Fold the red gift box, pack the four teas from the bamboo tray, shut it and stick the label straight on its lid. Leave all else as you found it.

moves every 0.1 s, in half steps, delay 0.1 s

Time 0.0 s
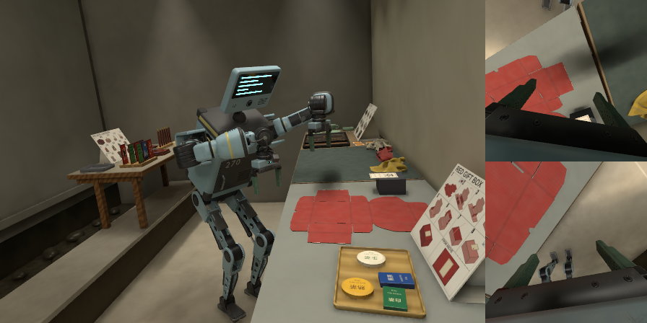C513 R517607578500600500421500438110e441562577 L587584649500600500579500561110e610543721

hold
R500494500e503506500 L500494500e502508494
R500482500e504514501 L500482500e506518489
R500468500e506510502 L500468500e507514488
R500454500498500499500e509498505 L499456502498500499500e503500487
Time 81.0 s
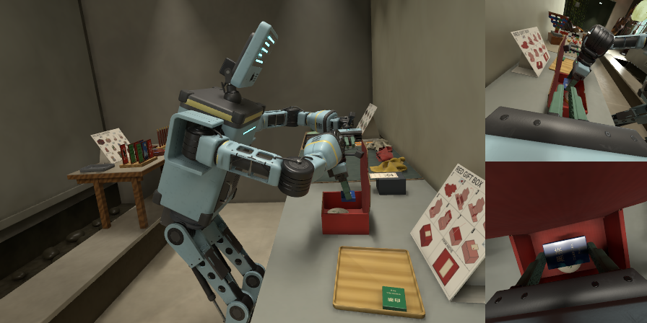C513 R592612555525597494476500403079e536570495 L607574598478526406403500522011e560548699

R530602527e496538543
R510600503
R501568496
R500532497
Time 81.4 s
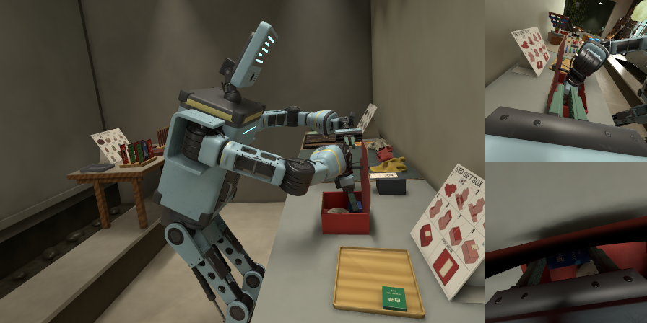C513 R599630564525597494477500403079e537576508 L607574598478526406403500522011e560548699

R498514499500500500510
hold
hold
hold
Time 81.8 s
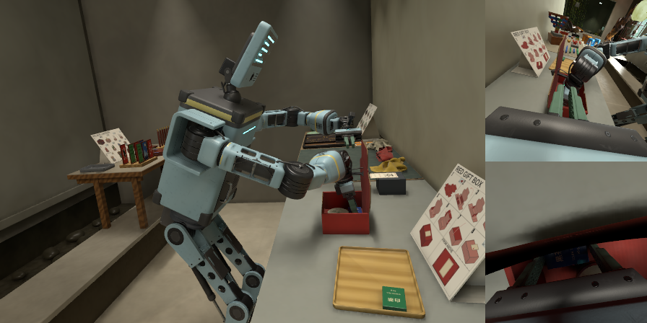C513 R599634564525596494477500403089e536578508 L607574598478526406403500522011e560548699

hold
R500482500
R500454500
R497422495
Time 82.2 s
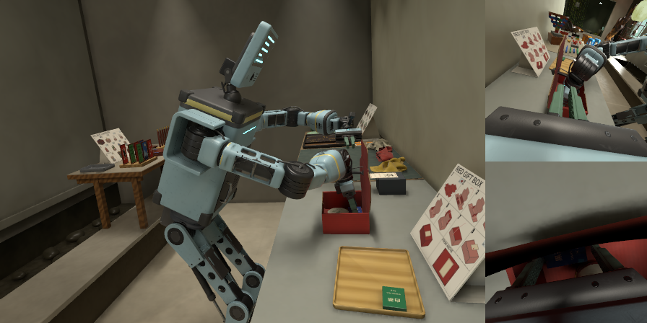C513 R599631564525597494477500403089e536577508 L607574598478526406403500522011e560548699

R490398490e513454477
R471410466e502462450
R443448433e478488416
R436480404
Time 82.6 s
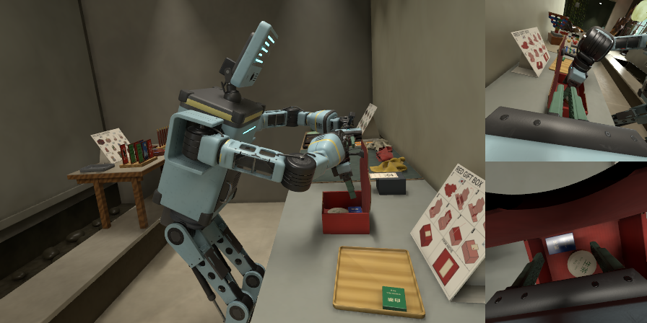C513 R595613559526596494477500403089e538570501 L607574598478526406403500522011e560548699

R446494389
R456500382
R460502380e434496400
R464500379e427488405
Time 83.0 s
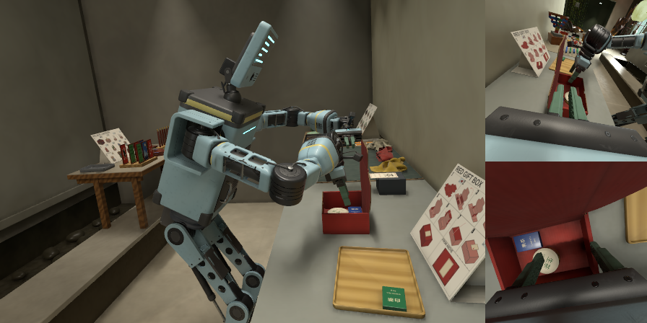C513 R583611534526596494477500403089e527571479 L607574598478526406403500522011e560548699

R464500379e421488413
R463500380e416486422
R462500382e413484430
R469498380e414480438
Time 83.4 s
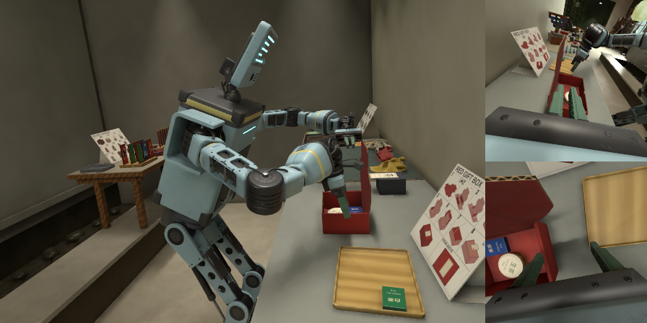C513 R575611508525597494477500403089e509568459 L607574598478526406403500522011e560548699

R473502378500502500500e416480448
R484502377500504500500e427478459
R497500377500508500509
R504502377500510500500
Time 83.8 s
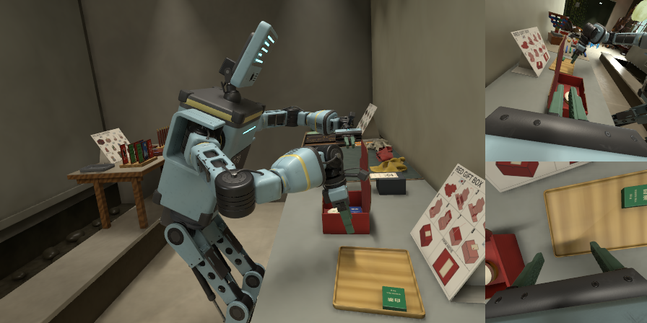C513 R570611481525597494475500403089e491564448 L607574598478526406403500522011e560548699

R508504375500508500500
R508502375500508500500
R508502375498510499500
R507502377498510499500e494488495
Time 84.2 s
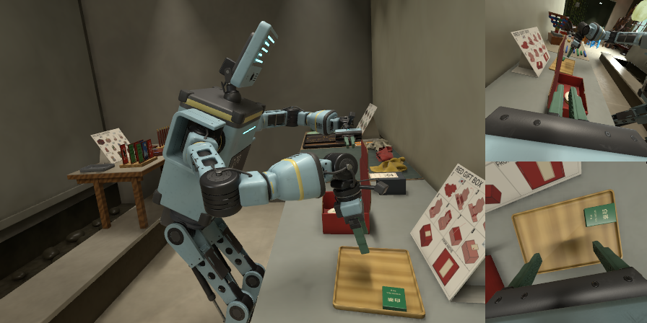C513 R572611454525597492468501405098e483561444 L607574598478526406403500522011e560548699

R507504377500508500500e504488498
R506502407500506500500
R504500454
R501500486
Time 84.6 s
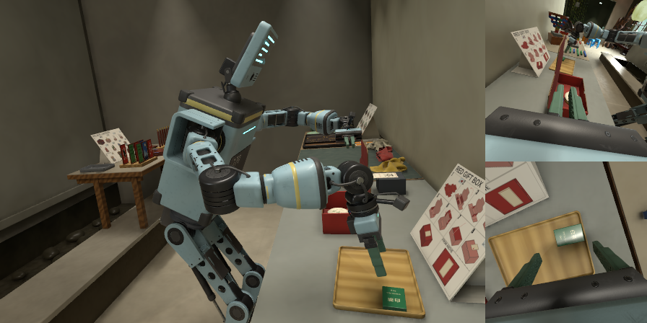C513 R573612431524597491463501407098e483559444 L607574598478526406403500522011e560548699

hold
hold
R504506498 L500500500500500500540
R518536491500498500500 L500500500500500500540
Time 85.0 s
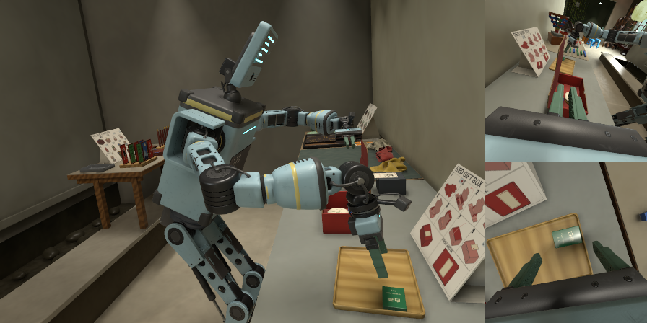C513 R573612430524597491463500407098e484559444 L607574598478526406403500522011e560548699

R531566484500496500500 L501500496502500501540
R530584485500496500500 L510498469500500503529
R520586491 L518494443500502503500
R508570496 L520494431502502504500e539494449
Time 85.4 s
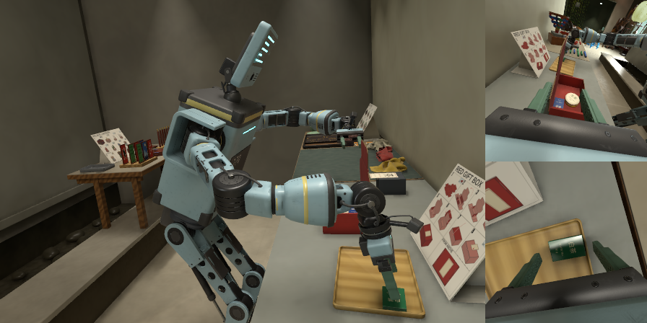C513 R579626427524597492466501406098e490564447 L608573594478526406403499523054e562548697

R501544498 L518494430e538492446
R500518500 L511494429500500503500
L503498430
L495498429
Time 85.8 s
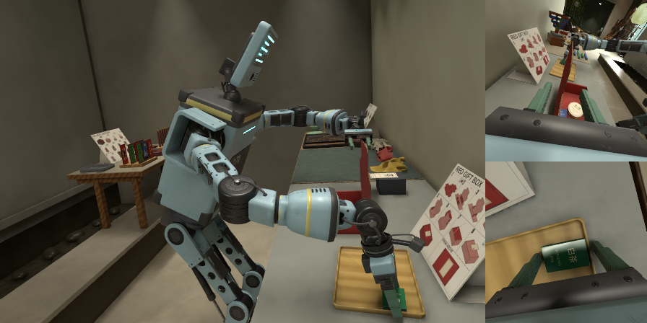C513 R579635427525597491466500406098e492569450 L612572578476526406403496524054e570547685

R500500500 L487500433500500500500
L490500458
R500500500500500500493 L497500487500500500493
hold
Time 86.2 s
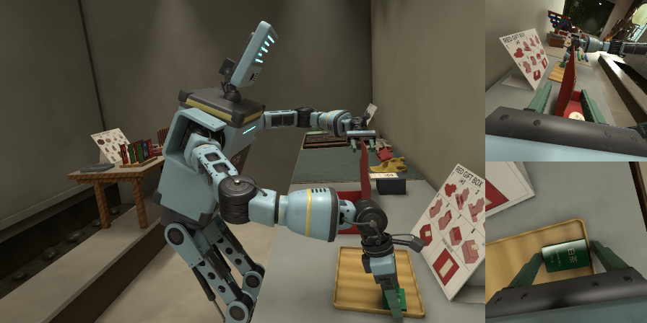C513 R579635427525597491465500406098e492569450 L610572567476526407403496524054e574548678

R500500500500500500493 L499500502500500500493
R500500500500500500493
L500500500500500500493
R500500500500500500493
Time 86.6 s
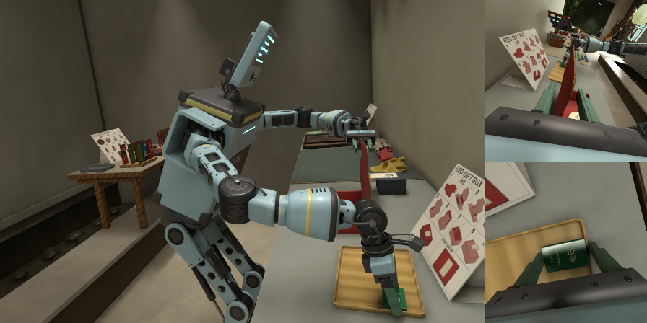C513 R579635427525597491466500406085e492569450 L610572567476526407403496524034e574548678

L502500501500500500493
R500500500500500500493
L500500500500500500493
hold
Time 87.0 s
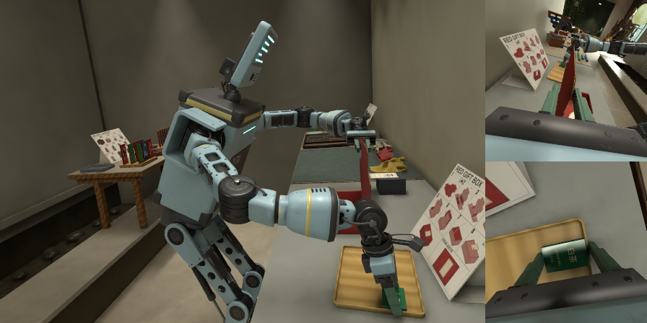C513 R579635427525597491466500406084e492569450 L610572567476526407403496524020e574548678

L500500500500500500493
hold
L500500500500500500495
hold
